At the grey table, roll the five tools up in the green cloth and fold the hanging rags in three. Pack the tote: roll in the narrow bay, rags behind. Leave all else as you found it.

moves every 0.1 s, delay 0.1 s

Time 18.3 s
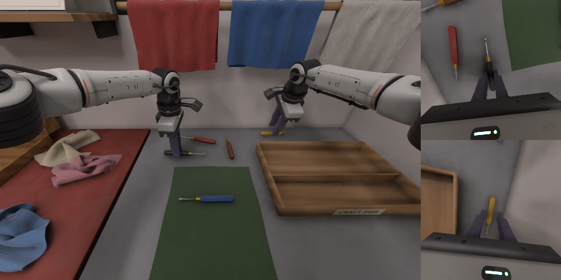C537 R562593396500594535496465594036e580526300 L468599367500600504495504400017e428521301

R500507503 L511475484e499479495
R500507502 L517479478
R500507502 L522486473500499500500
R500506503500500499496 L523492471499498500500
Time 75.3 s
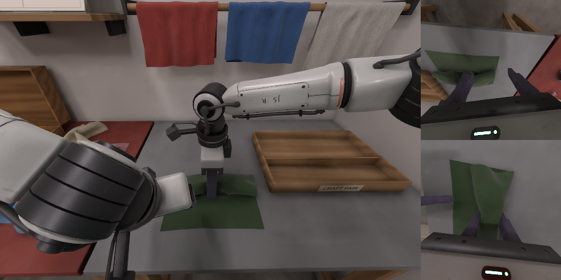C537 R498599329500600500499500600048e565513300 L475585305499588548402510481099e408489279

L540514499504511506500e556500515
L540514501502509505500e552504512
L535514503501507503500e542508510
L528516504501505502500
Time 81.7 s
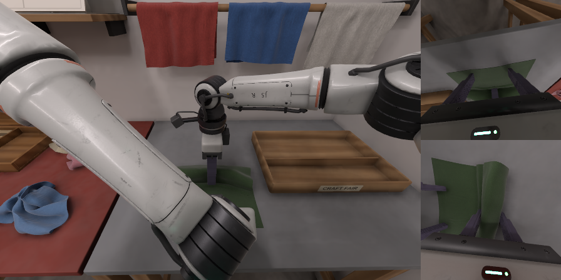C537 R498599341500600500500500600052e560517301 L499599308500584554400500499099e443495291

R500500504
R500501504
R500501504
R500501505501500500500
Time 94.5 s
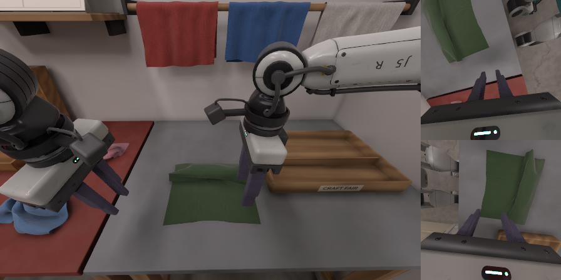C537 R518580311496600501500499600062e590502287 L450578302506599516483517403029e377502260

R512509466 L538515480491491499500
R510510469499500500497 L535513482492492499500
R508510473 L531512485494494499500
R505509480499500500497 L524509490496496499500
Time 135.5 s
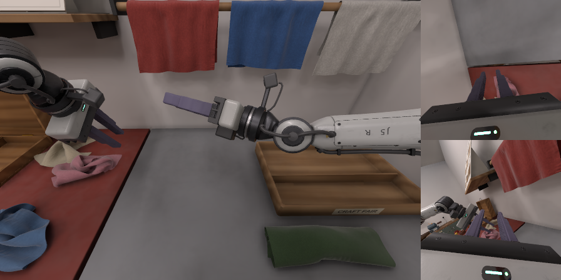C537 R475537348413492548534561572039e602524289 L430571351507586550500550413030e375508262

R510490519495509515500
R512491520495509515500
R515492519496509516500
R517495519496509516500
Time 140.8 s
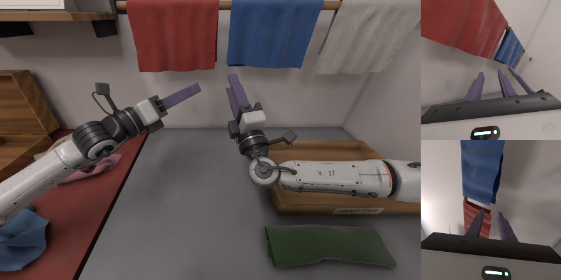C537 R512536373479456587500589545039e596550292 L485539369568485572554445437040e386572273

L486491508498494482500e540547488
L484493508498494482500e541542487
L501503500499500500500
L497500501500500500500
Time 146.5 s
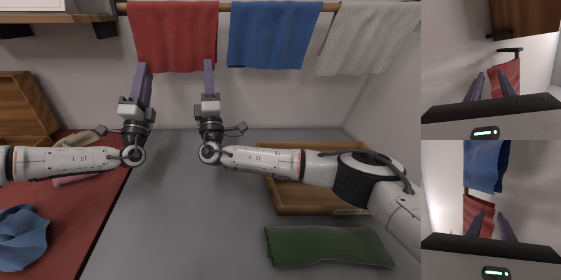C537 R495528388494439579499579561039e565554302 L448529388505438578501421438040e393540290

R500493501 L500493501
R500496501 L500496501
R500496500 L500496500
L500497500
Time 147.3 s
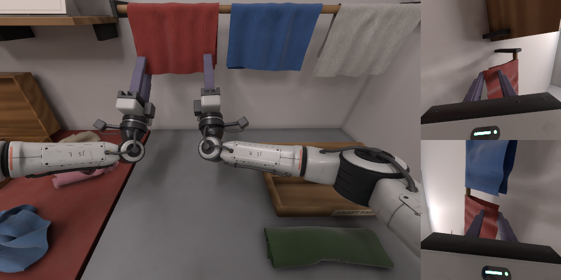C537 R495525388494439579499579561039e565554302 L448527388505438579501421438040e392540289

hold
hold
hold
hold
R500501502501501500493 L500502501500500500493
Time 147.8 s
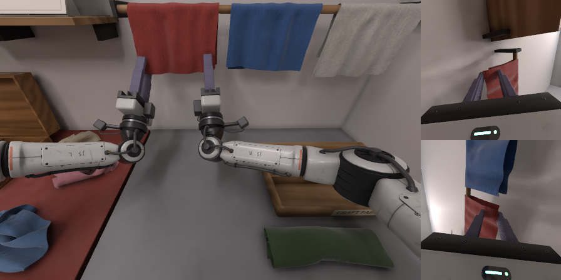C537 R495525388494439579499579561039e565554302 L448527388505438579501421438040e392540289

R500503503 L499503502
R500504504 L499504503
R501504504500500499504 L500504504
R500504503500500499493 L501504504499500500493
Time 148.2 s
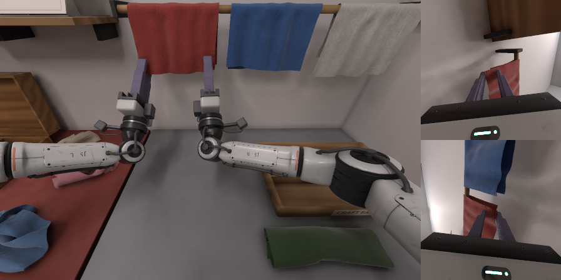C537 R495526390495438578500578562032e564554302 L448528389505438578501421438033e393540290

R500504503 L500503503
R500503503 L500503503500500500493
R500503503500500500493 L500504503
L500503502500500500493
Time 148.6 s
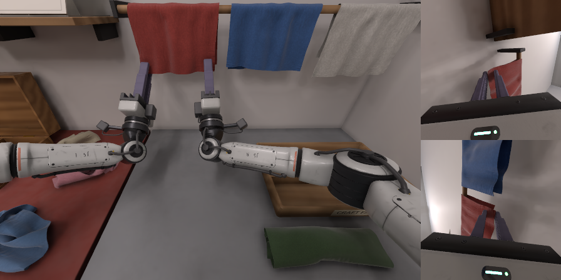C537 R495528391494438578500578562017e563555302 L448530390505439579501421438019e394541290

R500500500500500500493
R500500500 L500499500500500500496
R500500500500500500497
R500500500 L500500500500500500497
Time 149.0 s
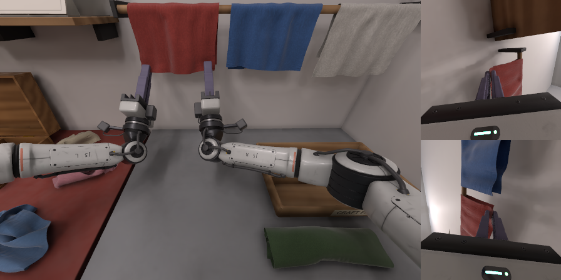C537 R495528391494438578500578562005e563555302 L448530391505439579501421438006e394542291

R500500500500500500497
hold
hold
L500500500500500500497
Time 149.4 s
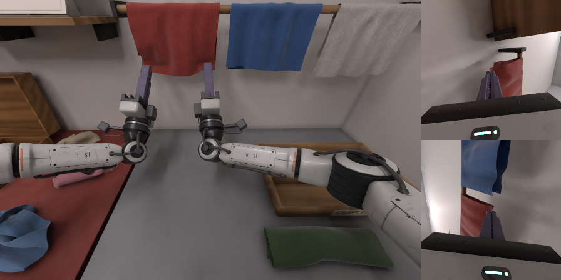C537 R495528391494438578500578562002e563555302 L448530391505439579501421438002e394542291

L500500500500500500504
R500500500500500500504
hold
hold
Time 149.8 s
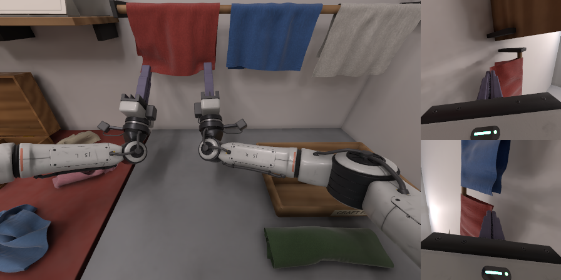C537 R495528391494438578500578562002e563555302 L448530391505439579501421438002e394542291

hold
hold
hold
hold
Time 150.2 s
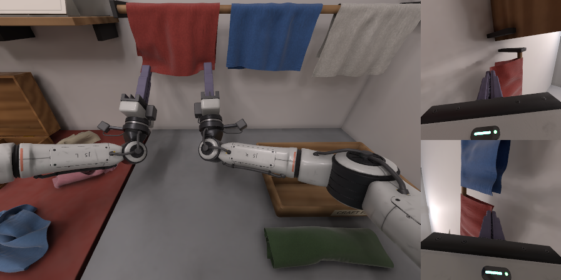C537 R495528391494438578500578562002e563555302 L448530391505439579501421438002e394542291

hold
hold
hold
hold
hold
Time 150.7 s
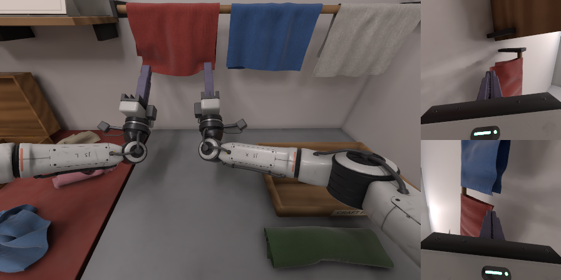C537 R495528391494438578500578562002e563555302 L448530391505439579501421438002e394542291

R500500495497499500500 L499499494497500500500
R501499488493499500500 L499498488494501500500
R502498482490499499500 L499496482491501501500
R501499479489498499500 L499497478488501501500
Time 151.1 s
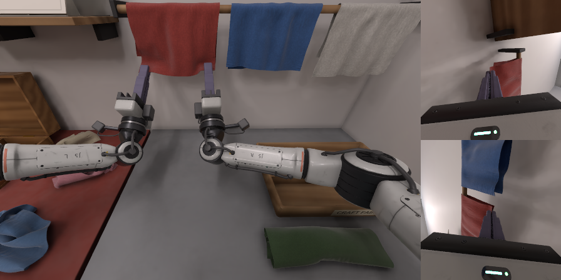C537 R495528388493444582500583556002e566555301 L448530387506444583500417444002e391540288

R501499478488498500500e519493498 L499497477487502500500e477483480
R502499478487499500500e515491499 L499496477487502500500e480482480
R502499479487500500500 L500497478487501500500
R501499479487500500500 L501497479487500500500
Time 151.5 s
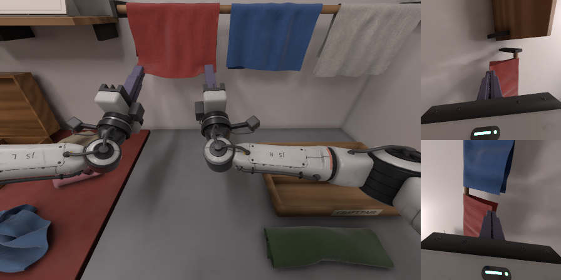C537 R496528378491461592499592539002e575552301 L447528377508461592500408461002e381533280

R501498479487500500500 L501496480488500500500
R501497480487500500500 L501496480487500500500
R501496480487500500500 L501496480487500500500
R502496480487500500500 L501497481487500500500
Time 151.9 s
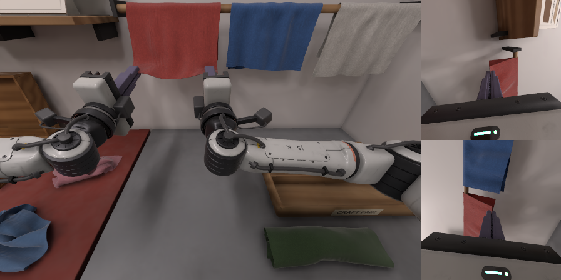C537 R497527369491480597500598520002e578549300 L448526368508480598500402480002e375527272

R501496481487500500500e496487503 L501497481487500500500e494483487
R501495481487501500500e494485503 L502497481487500500500e496481488
R501495481487501500500 L502497482487500500500
R501496482487500500500 L502497482486500500500
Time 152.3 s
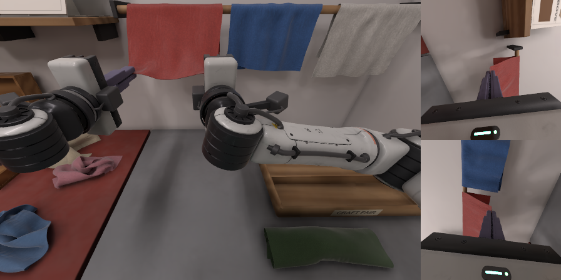C537 R497525359491502600500600498002e575543302 L449525358508501600500400501002e373519265

R502496482487500500500 L502496482486500500500
R503495482487500500500 L502495483487500500500
R503495483487500500500 L502496483487500500500
R504495484487500500500 L503496483486500500500
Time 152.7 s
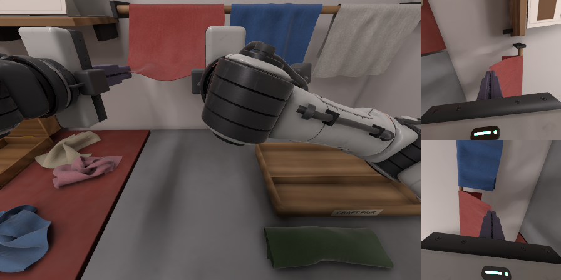C537 R498523352490519598500598481002e573539302 L449523351508519598500402519002e372514262

R504495484487500500500e493480501 L504496484486499500500e502491498
R504495483486500500500e497473499 L505496484487500500500e507482496
R504495483486500500500e499473498 L505496483487500500500
R505495482487500500500e502471496 L506495482486500500500
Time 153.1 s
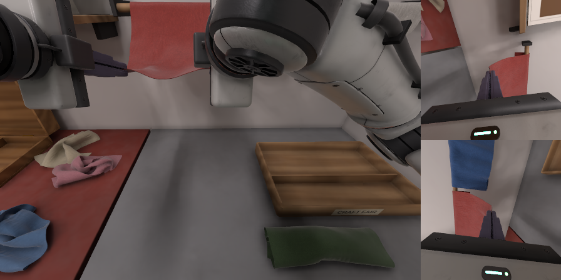C537 R500520343490541591500591459002e570528302 L452520343508540591500408540002e375505259

R506496482487500500500e506468493 L506497482486500500500
R508495482487500500500e508468491 L507496482487500500500
R510496481486500500500e510472490 L509496481487499500500
R512496480486500500500e512476490 L512496481487499500500
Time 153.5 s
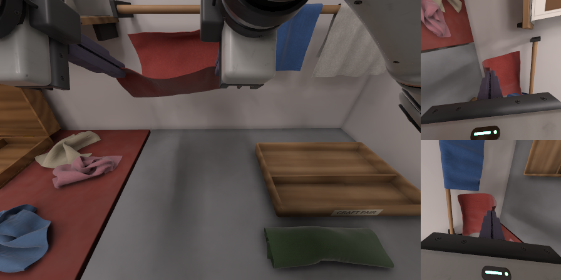C537 R503518336490555583500583444002e572518300 L454519336508555583500417556002e378500259

R512496481488500500500e511479490 L512496482488500500500
R510497484490500500500e510483491 L511497483490501500500
R508499488492500500500e508488493 L509498487492500499500
R506499491494500500500e506492495 L506499491494500499500
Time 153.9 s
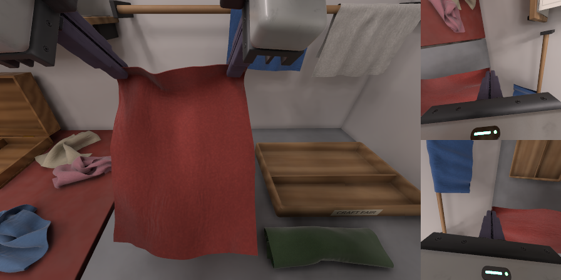C537 R508517329490569572500572431002e577508296 L459517328508569572500427569002e384493261

R504499495e503496497 L503500496497500500500
Re501499499 L501500499
hold
hold
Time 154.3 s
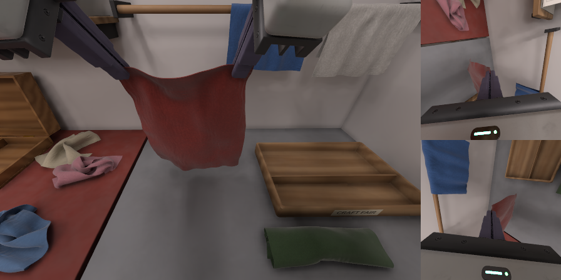C537 R509517327490571569500570428002e579506294 L461517326508571570499430572002e385492262

hold
hold
L499500501
R499501501
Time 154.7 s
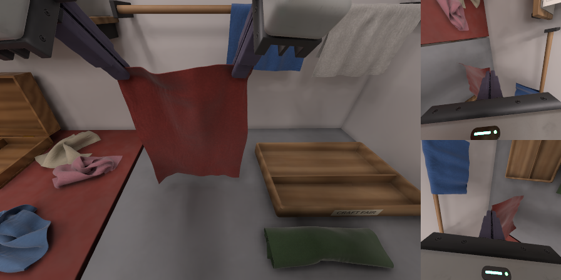C537 R509517327490571569500570428002e579506294 L461517326509571570499430572002e385492262

hold
R500500500499500499500
hold
R500500500500500500500
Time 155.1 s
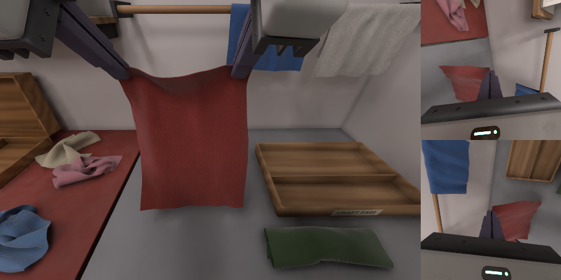C537 R509517327491572569501569428002e579506294 L460517326509571570499430572002e385492262

hold
hold
hold
hold
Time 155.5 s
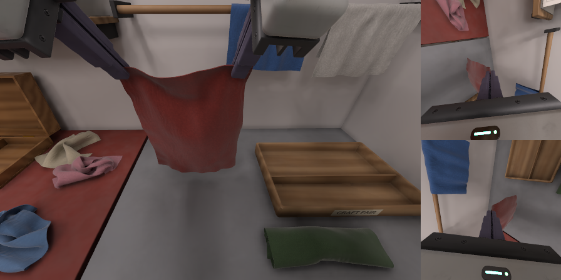C537 R509517327491572569500569428002e579506294 L460517326509571570499430572002e385492262

hold
hold
hold
hold
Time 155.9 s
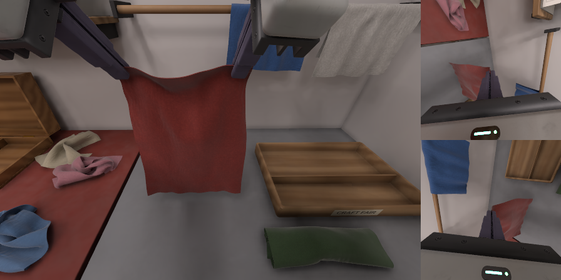C537 R509517327491572569500569428002e579506294 L460517326509571570499430572002e385492262

hold
hold
hold
hold
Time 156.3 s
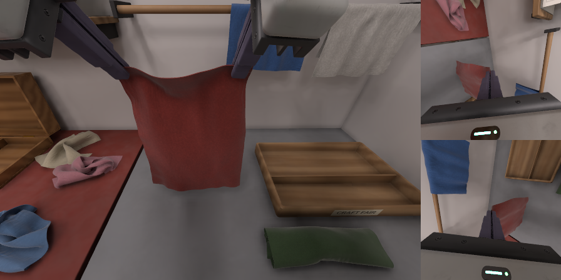C537 R509517327491572569500569428002e579506294 L460517326509571570499430572002e385492262

hold
hold
hold
hold
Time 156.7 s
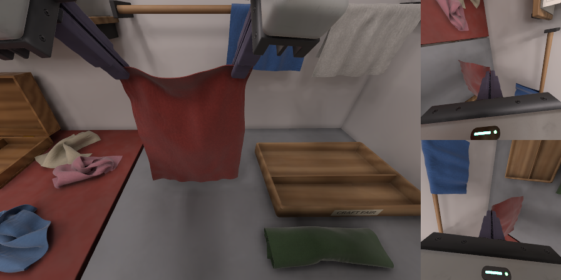C537 R509517327491572569500569428002e579506294 L460517326509571570499430572002e385492262

hold
hold
hold
hold
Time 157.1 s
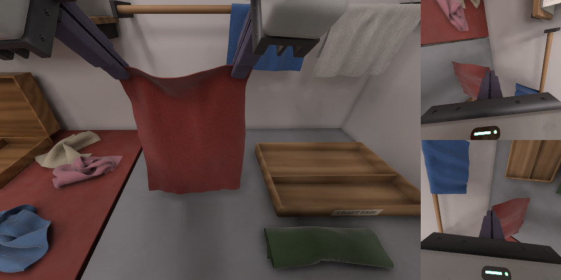C537 R509517327491572569500569428002e579506294 L460517326509571570499430572002e385492262

hold
hold
hold
hold
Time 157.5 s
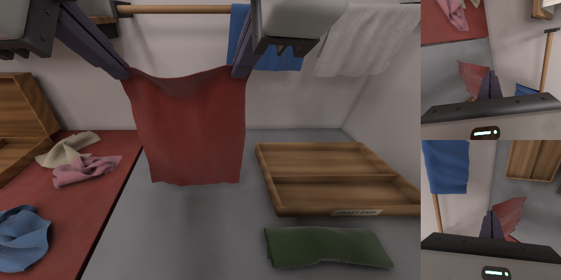C537 R509517327491572569500569428002e579506294 L460517326509571570499430572002e385492262

hold
hold
hold
hold
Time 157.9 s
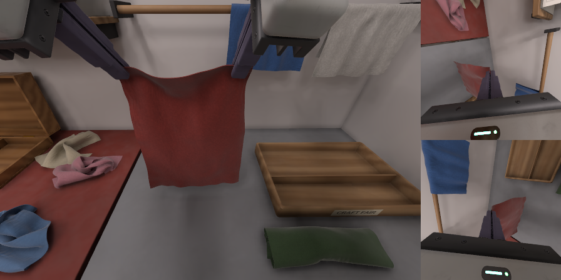C537 R509517327491572569500569428002e579506294 L460517326509571570499430572002e385492262

hold
hold
hold
hold
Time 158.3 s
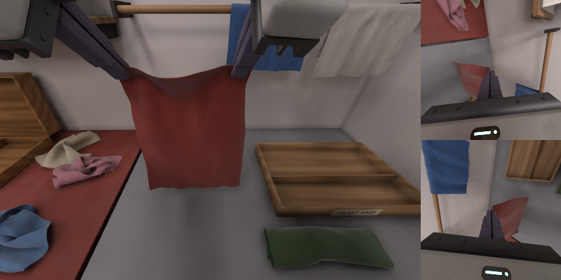C537 R509517327491572569500569428002e579506294 L460517326509571570499430572002e385492262

hold
hold
hold
hold
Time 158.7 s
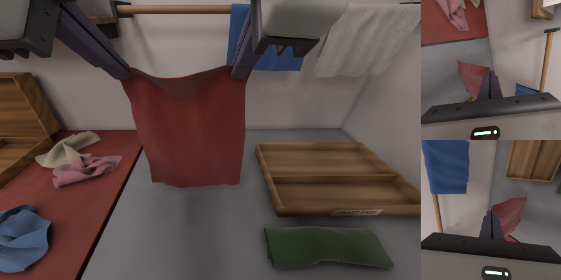C537 R509517327491572569500569428002e579506294 L460517326509571570499430572002e385492262

hold
hold
hold
hold
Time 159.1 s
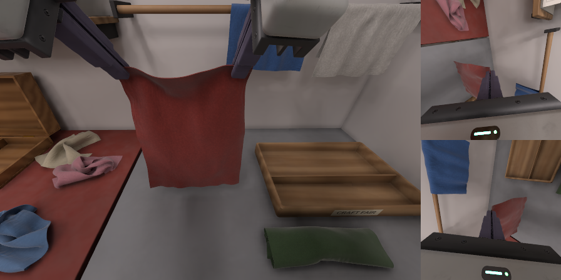C537 R509517327491572569500569428002e579506294 L460517326509571570499430572002e385492262

hold
hold
hold
hold
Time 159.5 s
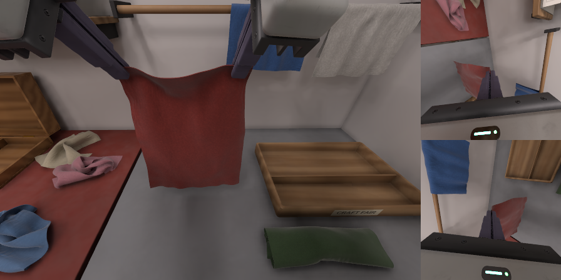C537 R509517327491572569500569428002e579506294 L460517326509571570499430572002e385492262

hold
hold
hold
hold
hold
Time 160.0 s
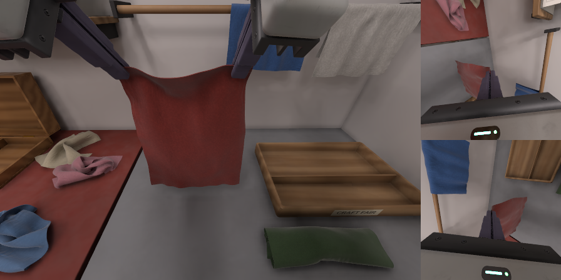C537 R509517327491572569500569428002e579506294 L460517326509571570499430572002e385492262

hold
hold
hold
hold
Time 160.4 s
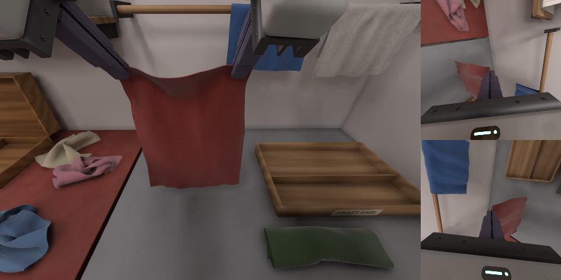C537 R509517327491572569500569428002e579506294 L460517326509571570499430572002e385492262

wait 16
R503502498e504500496 L502503498e503503500
R505506495e508499494 L504506495499500500500
R508509493500501500500e512497493 L507509493499499501500
R510511493499501499500e516494491 L508512493499499501500
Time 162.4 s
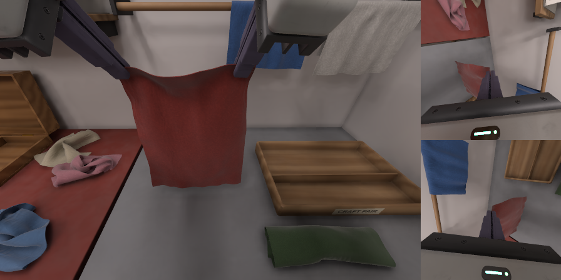C537 R510517326491572569500570428002e580505293 L461517326508572569499431572002e386491262

R511514496e518495490 L509515496499499501500
R510515498498500499500e518497491 L509516499498500500500
R510515502e517498491 L509516503498500500500
R509514506498500500500e516499491 L507514507498500500500
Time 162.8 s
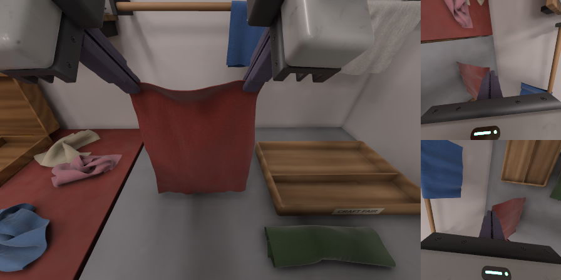C537 R515523324493573568501569427002e590503288 L466524324507573568499432573002e389490265

R506512510498500500500e512498492 L505511511498500500500
R503509513498500500500e508496493 L503509515
R501507516e505496494 L500507517499500500500
R500506517499500500500e502500498 L500505517499500500500
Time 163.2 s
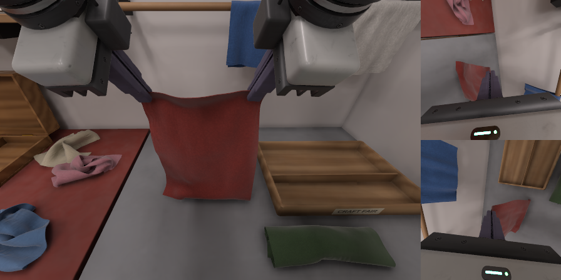C537 R517528328493574567501567426002e593502285 L467528328506575566499434575002e391491267

R500506517499500500500e500504502 L500506516499500500500
R500507517499500500500 L500508516499500500500
R500508516498500500500 L500509515498500500500
R500511514 L500510514498500500500
